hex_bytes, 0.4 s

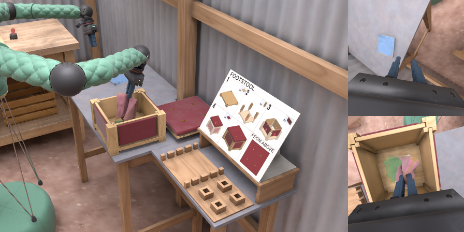R -210 894 1622, -30 95 -6, -46 -9 88, 8. L -504 933 2337, 21 90 -37, -58 42 69, 30. Base. Camera 1103, 0 53 85, 100 -1 0

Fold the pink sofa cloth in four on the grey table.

83B70E7D894A73686DF43800800800800800800BA3800800800
